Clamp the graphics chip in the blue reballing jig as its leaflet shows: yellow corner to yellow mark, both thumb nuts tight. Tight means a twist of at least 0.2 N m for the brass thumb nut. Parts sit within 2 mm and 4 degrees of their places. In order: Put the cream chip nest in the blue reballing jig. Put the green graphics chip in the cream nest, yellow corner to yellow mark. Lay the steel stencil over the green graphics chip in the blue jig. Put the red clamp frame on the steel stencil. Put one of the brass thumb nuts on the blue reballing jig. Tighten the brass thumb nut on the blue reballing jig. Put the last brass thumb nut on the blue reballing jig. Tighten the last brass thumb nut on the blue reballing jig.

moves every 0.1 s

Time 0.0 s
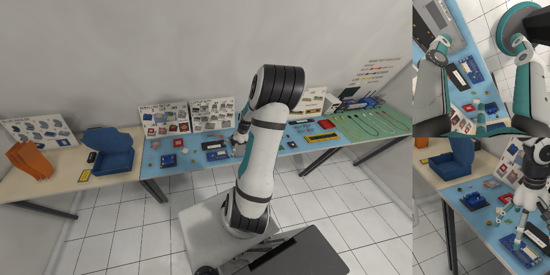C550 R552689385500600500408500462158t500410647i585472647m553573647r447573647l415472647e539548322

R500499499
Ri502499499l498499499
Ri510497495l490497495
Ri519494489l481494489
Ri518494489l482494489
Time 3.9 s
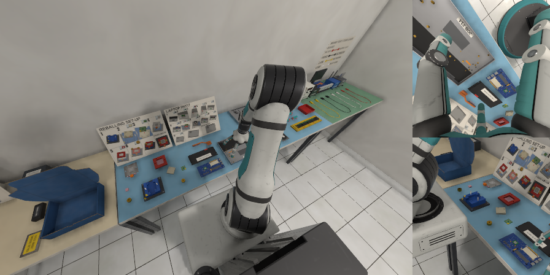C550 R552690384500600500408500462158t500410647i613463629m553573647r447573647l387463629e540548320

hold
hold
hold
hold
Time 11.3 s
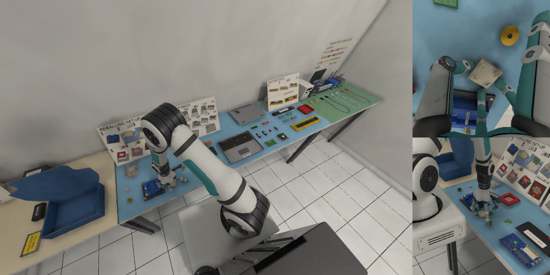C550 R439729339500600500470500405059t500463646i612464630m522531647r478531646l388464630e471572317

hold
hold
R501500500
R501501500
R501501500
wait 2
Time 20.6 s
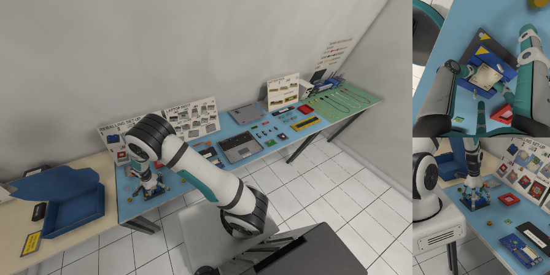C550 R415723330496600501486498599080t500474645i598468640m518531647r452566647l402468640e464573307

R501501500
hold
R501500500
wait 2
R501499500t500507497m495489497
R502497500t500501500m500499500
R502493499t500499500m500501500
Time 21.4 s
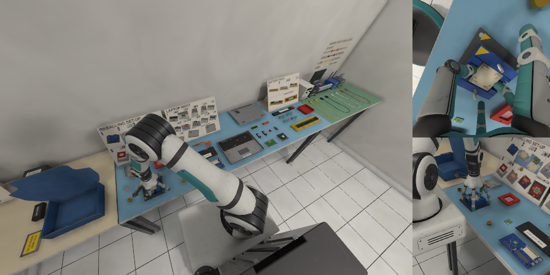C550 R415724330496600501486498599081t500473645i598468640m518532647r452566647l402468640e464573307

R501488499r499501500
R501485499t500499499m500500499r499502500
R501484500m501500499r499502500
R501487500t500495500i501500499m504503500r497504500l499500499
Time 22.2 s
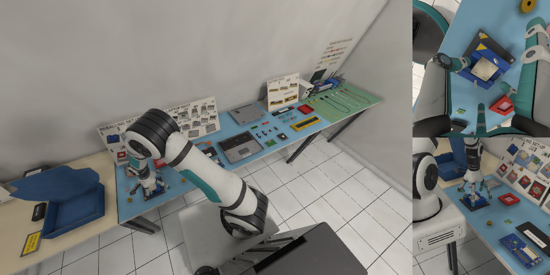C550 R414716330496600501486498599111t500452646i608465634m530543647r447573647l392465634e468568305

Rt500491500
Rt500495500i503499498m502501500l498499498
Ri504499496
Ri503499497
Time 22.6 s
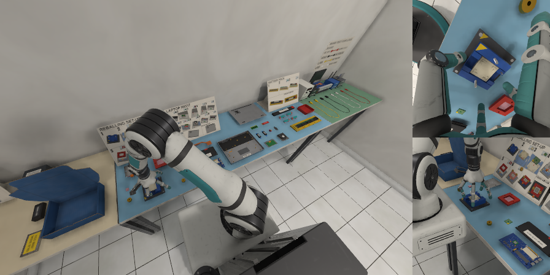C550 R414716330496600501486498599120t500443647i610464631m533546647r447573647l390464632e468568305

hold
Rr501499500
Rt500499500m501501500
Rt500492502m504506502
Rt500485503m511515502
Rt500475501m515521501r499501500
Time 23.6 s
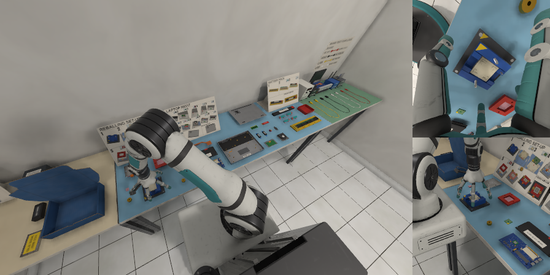C550 R414716330496600501486498599158t500412648i613463629m552572647r447573647l388463630e468568305

hold
R502497501t500504500m498498500r502498500
R504493502500502500500t500508500m496495500r504495500
R508490505500505500500t500510500m494493500r505493500
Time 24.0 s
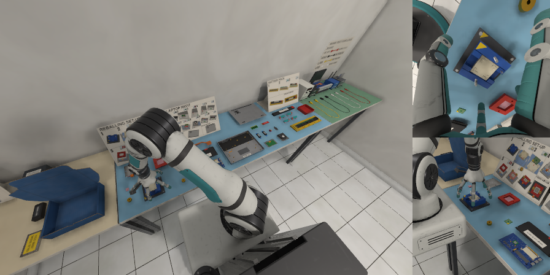C550 R415715331496600501487498599157t500414647i613463629m551570647r449570647l388463630e469567305

R514490510500509500500t500510499m494492499r506492499
R520492515500513500500t500508499m494492499r506492499
R525493520500518499500t500506500m494491500r506491500
R530495524500521499500t500505500m494491500r506491500
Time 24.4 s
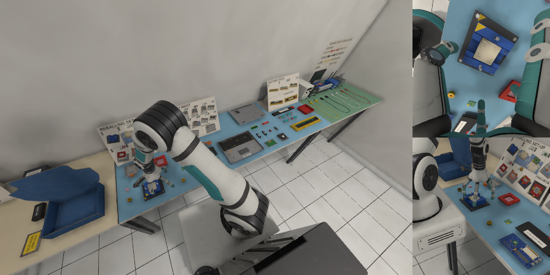C550 R423711337497600502508498600133t500425647i613463629m543560646r457560647l388463630e474563308

R534497526500524499500t500506500m493491500r506491500
R535498528499525499500t500507500m493491500r507491500
R536499529499525499500t500507500m493491500r507491500
R536499528500525499500t500508500m493490500r507491500
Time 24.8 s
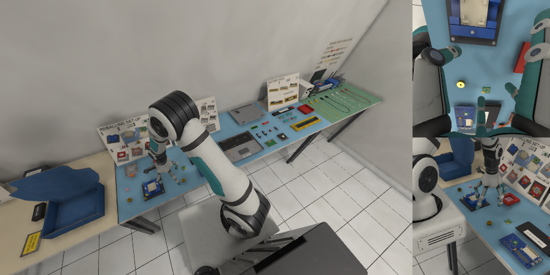C550 R438711350499600501544500590110t500433647i613463629m535549646r465549647l388463630e481561316

R536499528500525500500t500508500m493490500r507490500
R534501527500524500500t500508500m493490500r507490500
R531503525500522499500t500508500m493490497r507490497
R527505521499519499500t500509500m493490493r507490493
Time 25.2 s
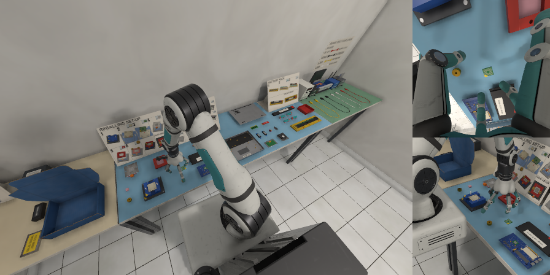C550 R453712362499600501574500568084t500443647i613463629m527537646r473538646l388463630e488561323

R521507516500515500500t500510500m494491490r507491490
R516509512500510500500t500510500m494492489r506492489
R509510506500505500500t500511496m497496494r503496494
R504509502500502500500t500511492m497496496r502496496
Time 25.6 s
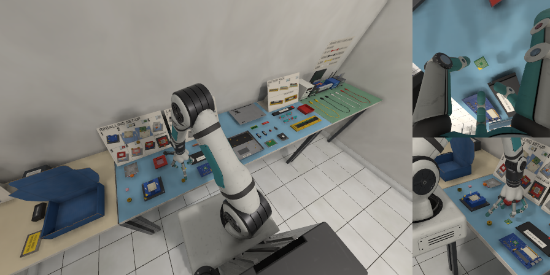C550 R459715367499600500584501555060t500454647i613463629m520527635r480527635l388463630e490564328

R502506500t500511488r502498498
R501503500t500510490
R501500500501500500500t500508497i499501501m498497498r503497498
Rt500497503i500501500m500499500r500499500
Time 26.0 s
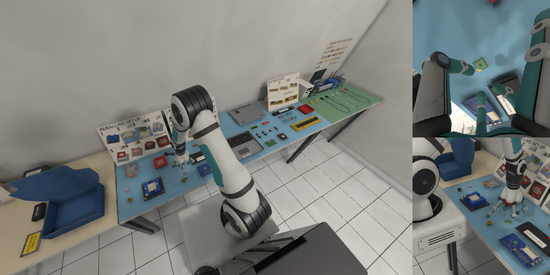C550 R460718368500600500584500554045t500469634i612463629m518524632r483525632l388463630e489565329

R501499499t500498500i501500500
Rt500501497m499500500r500499500
R501501499t500501497m500501500r500501500
R501504500t500501498m500500499r501500500
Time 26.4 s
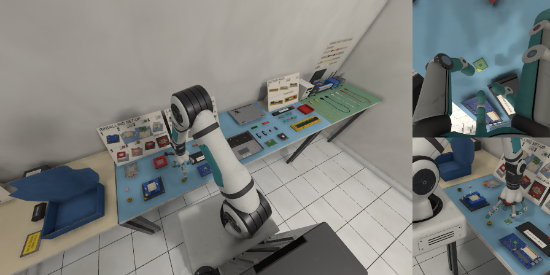C550 R460718367500600500584500554044t500468634i613464629m517524632r483524632l388463630e489565329

R501507500t500502499m501501500r500501500
R501512500499499500500t500502499
R501515500r499500500
R501517500
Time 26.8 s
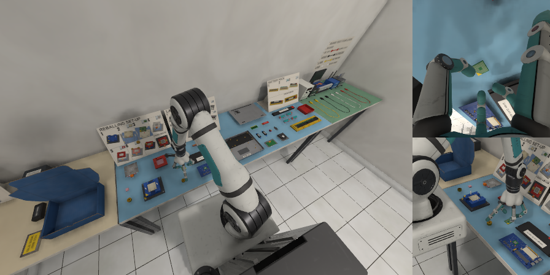C550 R459724368500600499584500554045t500470633i612464630m518524632r483524632l388463630e487570332

R501517500
R501516499
R501513499
R501509500
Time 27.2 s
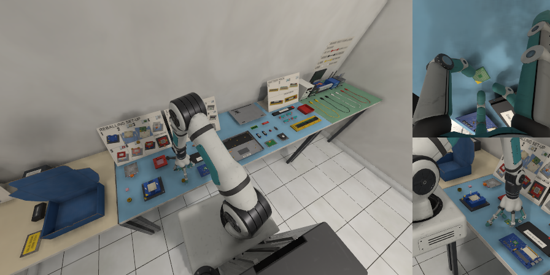C550 R459731368500600499584500554045t500470633i612464630m518524632r482524632l388463630e485575335

R501506500
R501503500
R501501499
hold
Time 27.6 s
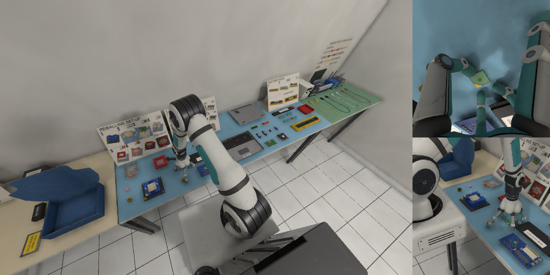C550 R459733368500600500584500554045t500470633i612464630m518525632r482524632l388463630e484577336

Rt500498500
Rt500501499i500500499m499498499r502498499
Rt500504498i497501502m497496498r503496498l503501503
Rt500506497i494502505m496495497r504495497l507502506
Rt500504498i494502505m497496498l508503507
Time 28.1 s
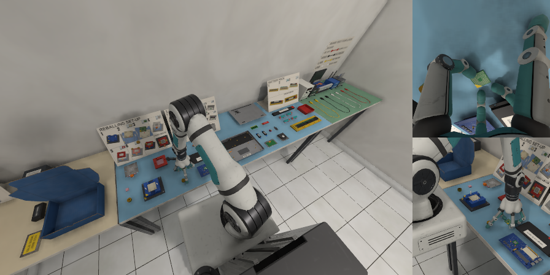C550 R459733368500600500584500554037t500473631i608465634m516521631r485521631l390464632e484577336

Rt500504499i494502505m497496499r503496499l507502506
R501499500i494502505l506502505
Rl506502505
Rt500502500i494501504m498498500r501498500l506502505
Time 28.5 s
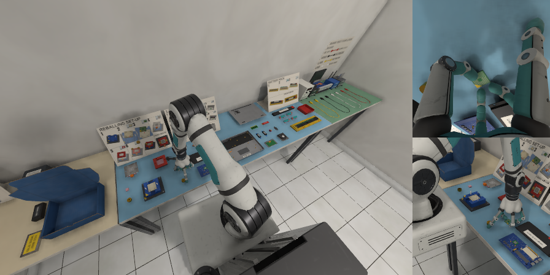C550 R459733368499600500584501555029t500477630i605466636m513518630r488517630l394466636e485576336

R502501499t500503500m498498500r501498500
Ri494502504r501498500l506502504
Rt500502500m499498500r502498500
Rt500502500m499498500r502498500
R501500500t500502500m499498500
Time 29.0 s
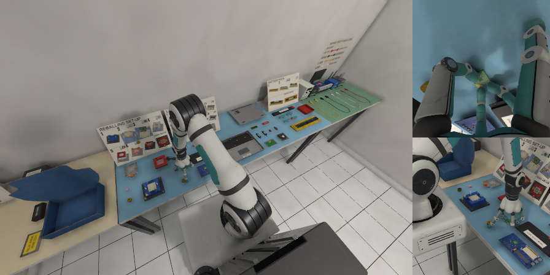C550 R459732368500600499584501554022t500480630i605466636m511515630r490514630l397466638e485576336

Rt500502500m499498500r501498500
Rt500502500i494502504m499498500r501498500
Rt500502500i494502504m499498500r501498500
Rm499498500r501498500
R501499500500500500500t500501500i495501503m499499500r501499500l501500501
Rt500498501i498500502m501502501r499502501l499500499
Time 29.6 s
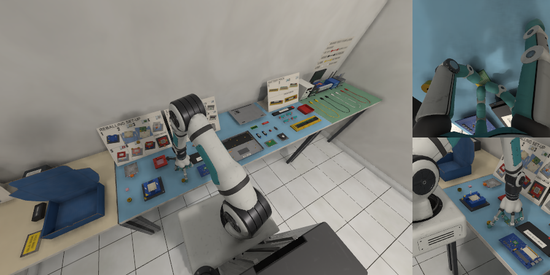C550 R459732368500600498584501554016t500483630i604467637m509512630r491512630l399467639e485576336

R501500500502500500500t500494502i504498497m504506502r496507502l493498494
R501500500t500491503m506509503r493509503l486496488
Rt500492502i505498495r494508502l489497491
Rl491497492
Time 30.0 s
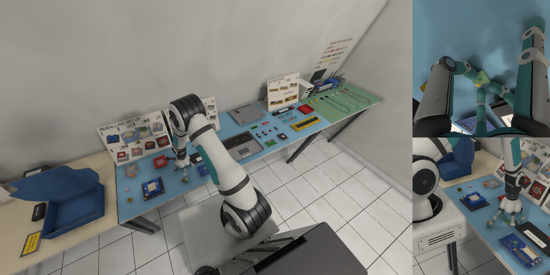C550 R459732368500600500584500554033t500475632i606465635m514520632r486519632l390464632e485576335

R501501500i504499496
Ri504499497m501501500
R501501499i505499496
Ri505499495
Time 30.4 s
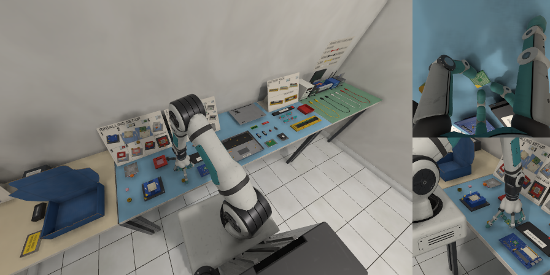C550 R459733368500600500584500554038t500473632i608465634m516521633r484522633l388463630e484577336

Ri505499496
Ri504499496
hold
hold
R501500500
R501501500i502499497
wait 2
Rt500503500m498498500r502498500
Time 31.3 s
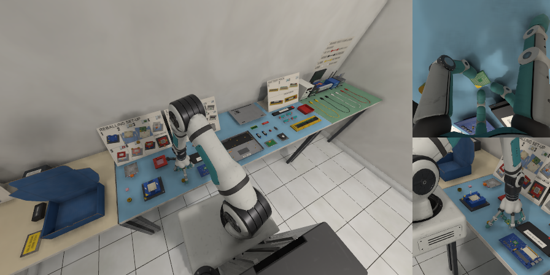C550 R459733368500600500584500554038t500473632i609465633m516522632r484522632l388463630e484577336

Rt500505500m497496500r503496500
hold
Rt500504500m498496500r503496500
Rt500499500m501500500r503496500
Rt500501499m499498499r501499499l500500499
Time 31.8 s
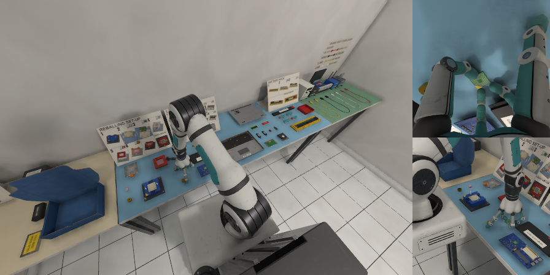C550 R459733368500600500584500554032t500476633i608465633m514520633r487519633l388463630e484577336

Rt500503497i502499498m498497497r502497497l502501502
R501500499t500506497i498501502m497496497r502497497l506502505
R501496499i495501504l507502506
R502492499i494502505l507502506
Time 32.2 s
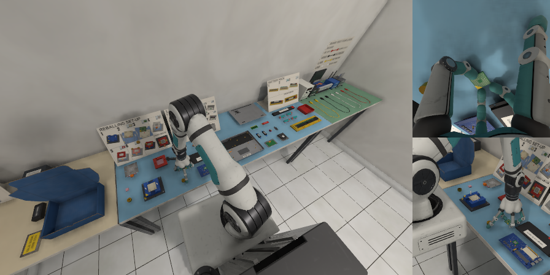C550 R459732368500600500584500554031t500476633i607465635m514520632r487519632l394465635e485576335

R502490500i494502504r501496498l505502504
R501487499500499500500i496501503m497495497l504501503
R500482498500496500500i497501502
R497478497500491500500i496502503
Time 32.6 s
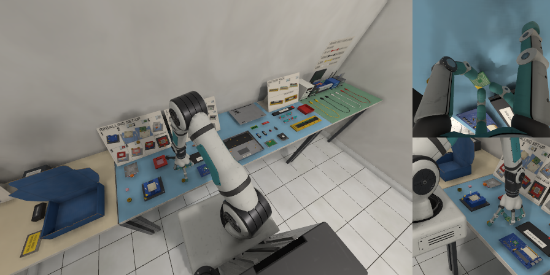C550 R459727367500600500582500557031t500476633i601467639m514520632r487518632l399467639e486572333

R495477495500484500500t500506496i497501502
R493478493500476500500
R490481491500469500500
R489485490499465500500
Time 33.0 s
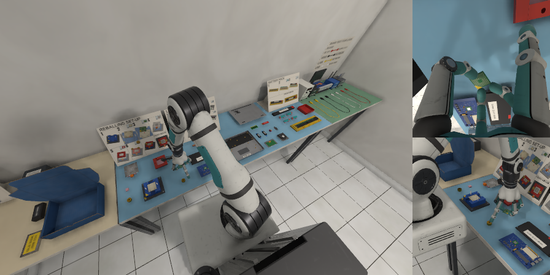C550 R455718365500600500557500582031t500476633i598468641m514520632r487518632l400467640e487565327

R488489489499464500500i499500501m498495498
R488491489500464501500
R489493489500463501500
R488494489500463500500i502500499m498495497
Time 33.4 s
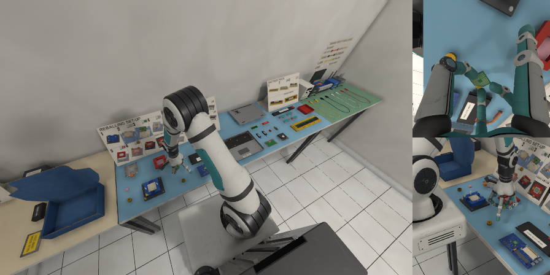C550 R450714360499600500504500600031t500476633i597468642m514520633r487518632l400467640e486563323

R488496490500463500500
R488497489500462500500
R488498489500463500500
R488498489499463501500
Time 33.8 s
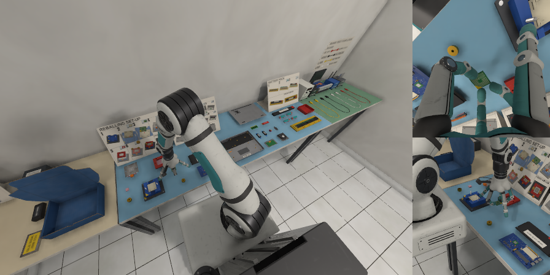C550 R444713355500600500449500586031t500476633i599468641m514520633r487518632l400467640e483562320

R488498489499463501500
R488499489500462500500
R488499489500462500500r500496499
R488499489500463501500
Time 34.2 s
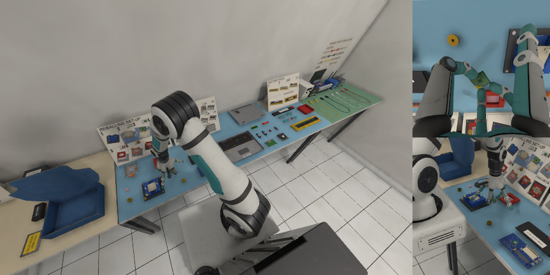C550 R438712351500600499410501543031t500476633i599468641m514520633r487518632l400467640e480563317

R489499489500463501500
R489499488500463500500
R488499488500463500500
R488499489500462501500
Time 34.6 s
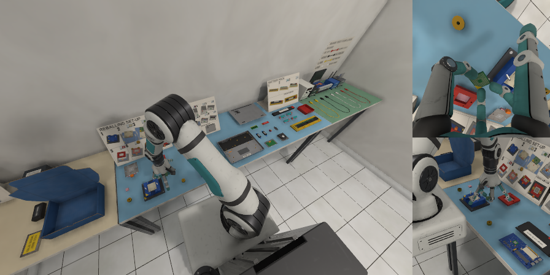C550 R432712346501600499401500487031t500476633i599468641m514520633r487518633l400467640e477564314

R488499489500462501500
R488499489500463500500
R488499489500463500500
R488500489500463501500
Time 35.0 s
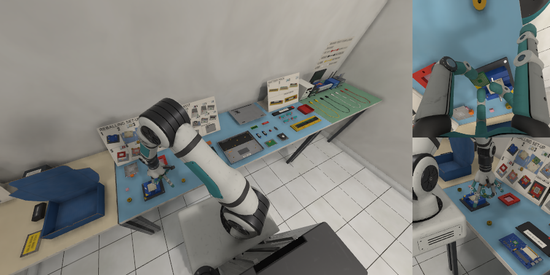C550 R426712341501600499425500434031t500476633i599468641m514520633r487518633l400467640e474565311

R488500489500463501500
R489500489500462500500
R489501489500462500500
R488502488500463501500
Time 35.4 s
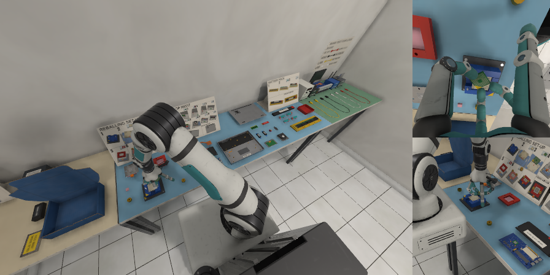C550 R421713336501600500474500403031t500476633i599468641m514520633r487518633l400467640e471566309

R488503489500463501500
R489503490500465501500
R490504491500469501500
R492506492500474500500
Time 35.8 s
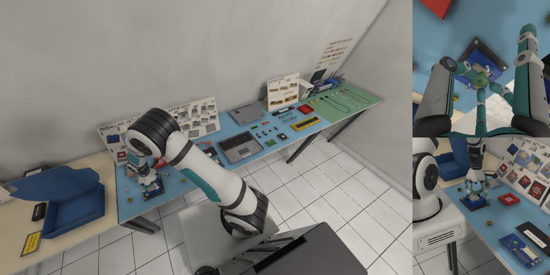C550 R415715332500600500527500404031t500476633i599468641m514520633r487518633l400467640e468568307

R494508493500479500500
R496509495500486501500
R499509498500493501500
R501507499500497500500
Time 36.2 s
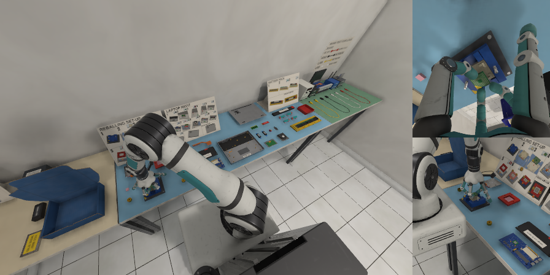C550 R413719330500600500549500413031t500476633i599468641m514520633r487518633l400467640e465572306

R501505499
R501503499r501495497
hold
hold
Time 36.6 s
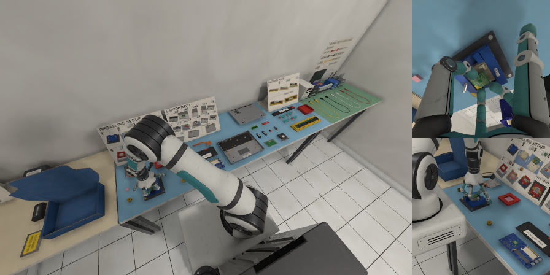C550 R413721330500600500549500413031t500476633i599468641m514519633r487518633l400467640e464573307

hold
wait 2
R501500500500499500500
R501501501500497500500
R502502501
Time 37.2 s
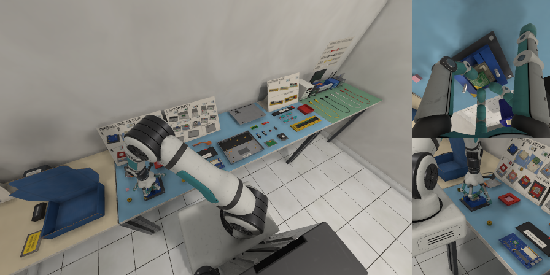C550 R413722330500600500550500414031t500476633i599468641m514519633r487518632l400467640e464574307

R502503500
R501503500
R501503500
R501502499
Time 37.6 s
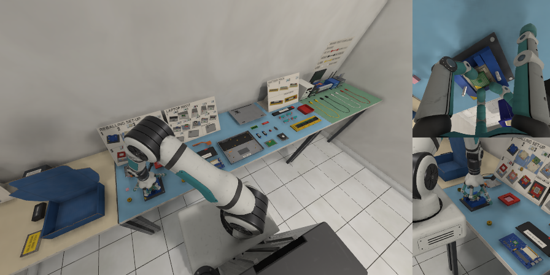C550 R413723330500600500551500414031t500476633i599468641m514519633r487518632l400467640e463575307

R501501499
hold
R502500500
hold
hold
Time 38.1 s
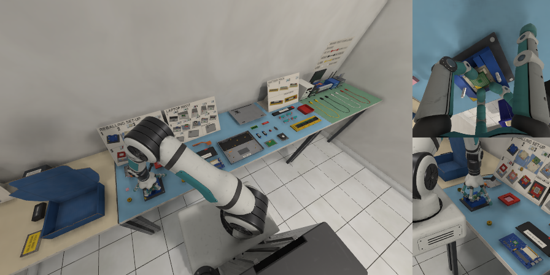C550 R413724330500600500551500414031t500476633i599468641m514520633r487518633l400467640e463575307

hold
R501499499
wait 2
R501498499t500504497m499496498r500496498
R501497499t500502499m500499499r500499499
R501495499t500499500m500501500r500501500
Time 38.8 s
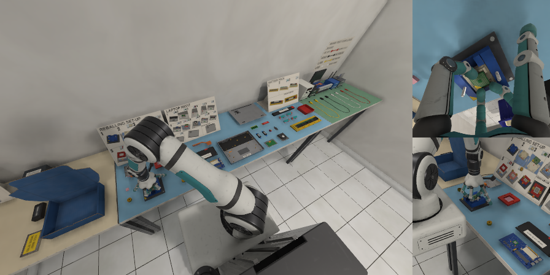C550 R413724330500600500551500414031t500476633i599468641m514519633r486518632l400467640e463575307

R501492499m500501500r500501500
R499486501t500498500m501501500r499501500
R495482503t500497500i506498496m502502500r498503500l495498496
R484482508t500498500l494498496
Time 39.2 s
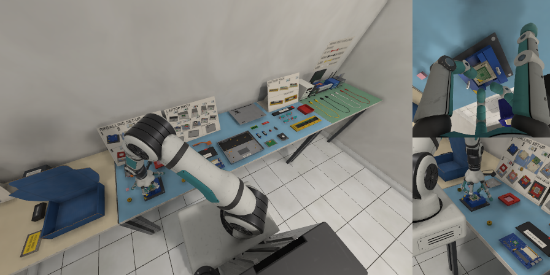C550 R412719331500600500551500414034t500474633i600468640m515520632r486519632l399467639e465572306

R474485513500501500500i510496492
R465489518500502500500i508497493l492498493
R459493522500502500500i505498495l493498494
R456497523501502501500i504499497l493498494
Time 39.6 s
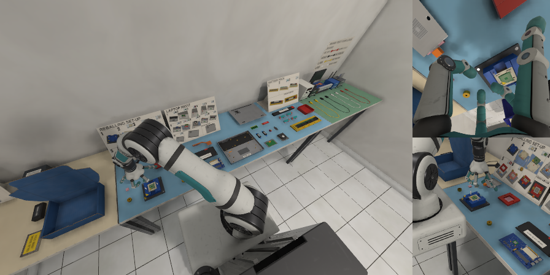C550 R394714340501600500549499413038t500473633i606466635m516522633r484521632l390464632e461579308

R457499522501503501500i503499497
R461501520
R466503518500502501500i504499497
R473506514
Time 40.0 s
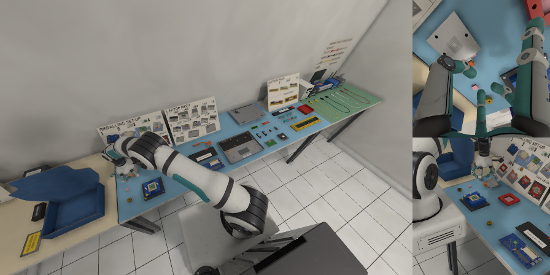C550 R377715349500600500546500411038t500473633i607465635m516522633r484521632l387463629e455595312

R481508510i504499497
R490509505i504499497
R497508502i504499496
R500505500i503499497
